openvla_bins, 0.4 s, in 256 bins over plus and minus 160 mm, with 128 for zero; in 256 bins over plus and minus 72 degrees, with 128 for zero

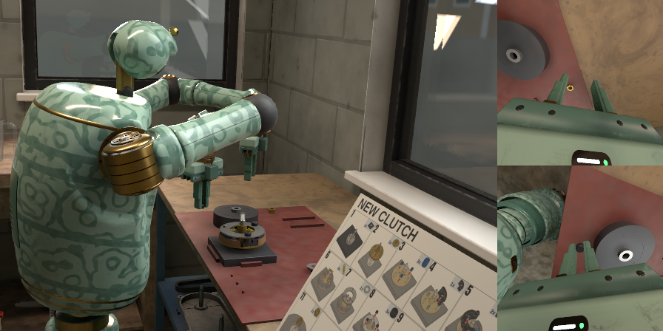R -127 102 1641, -5 97 25, 67 -15 73, 14. L 3 26 1801, -5 97 26, 22 -24 95, 44. Base. Camera 571, 5 -97 -24

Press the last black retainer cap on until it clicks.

154 129 65 128 128 128 16 120 136 96 127 128 127 102 128 128 128
